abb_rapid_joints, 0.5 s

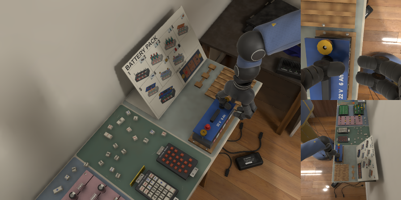R joints 107 61 -126 127 -68 -7 -42, 568 -367 98, 2 1 -100, -97 -25 -2, 18, tips 0 -21 161, 15 20 160, -15 19 160. Torso joints 766. Base. Camera 263 183 1092, 47 -28 -83, -62 -78 -9
MoveAbsJ [107.1,60.7,-125.8,126.8,-67.5,-6.6,-42.2], vmax, fine, tool0;
g_MoveTo 18.5;
Set_thumb [0.0,-21.5,160.6];
Set_index [15.2,19.7,160.1];
Set_middle [-15.2,19.3,159.7];
Set_torso [766.0];
Set_base [0.0,0.0,0.0];

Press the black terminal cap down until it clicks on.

MoveAbsJ [108.0,57.4,-124.9,124.1,-68.8,-2.9,-46.4], vmax, fine, tool0;
Set_thumb [0.0,-21.5,158.9];
Set_index [15.2,19.5,160.0];
Set_middle [-15.2,18.6,159.6];
Set_torso [767.7];
Set_base [0.2,0.0,0.0];
